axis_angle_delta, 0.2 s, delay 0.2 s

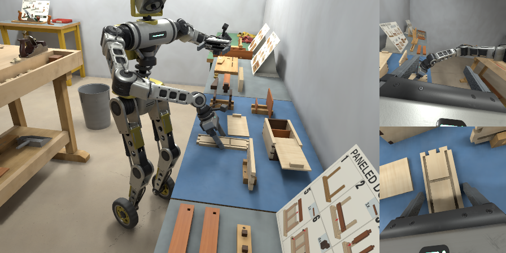R 586 -106 17, 49 28 -83, 50 -87 0, 96. L 370 82 330, 26 -96 -7, -96 -27 2, 110. Base. Camera 1104 -1014 611, -54 71 -46, 78 62 4

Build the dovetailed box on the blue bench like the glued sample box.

right position: -0.5 -0.8 3.7; rotation: 0.46 0.39 -0.80 1.3
base: 0.0 0.0 0.0
